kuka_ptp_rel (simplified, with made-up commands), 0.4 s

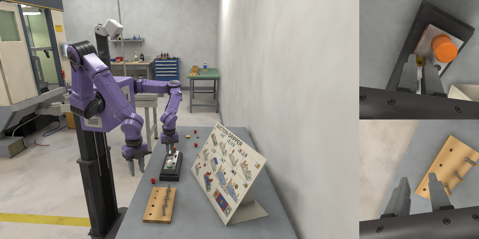R joints 161 19 -18 124 -10 -39 45, 390 -380 162, 0 0 -100, 66 75 0, 32. L joints 90 12 74 95 -66 -87 45, 421 -40 72, 0 0 -100, 90 43 -1, 13. Torso joints 821. Base. Camera 803 -1137 689, -26 90 -34, 96 27 -2

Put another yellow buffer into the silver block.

L: PTP_REL {A1 0.72, A2 0.11, A3 0.29, A4 0.24, A5 0.88, A6 -0.46, A7 0.10}
L: GRIP(27.9)
